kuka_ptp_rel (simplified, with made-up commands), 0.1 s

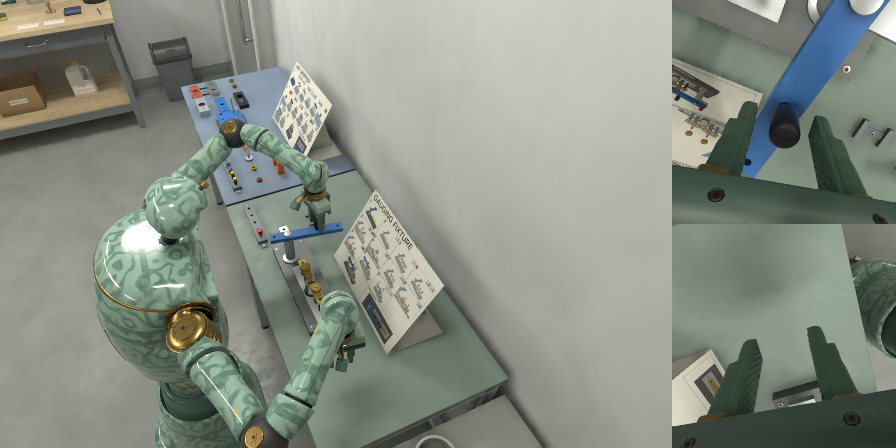R joints 115 79 -83 117 -129 138 86, 392 -387 211, 0 0 -100, -99 13 0, 38. L joints 130 22 -118 89 146 -91 93, 523 112 176, -1 -1 -100, -17 99 -1, 43. Torso joints 281. Base. Camera 182 -898 1252, 26 65 -71, 92 -39 -2

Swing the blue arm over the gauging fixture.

R: PTP_REL {A1 0.02, A2 -0.01, A3 0.02, A4 0.05, A5 0.00, A6 0.04, A7 0.04}
L: PTP_REL {A1 0.03, A2 0.11, A3 -0.02, A4 0.12, A5 0.09, A6 -0.07, A7 -0.01}
L: GRIP(0.0)
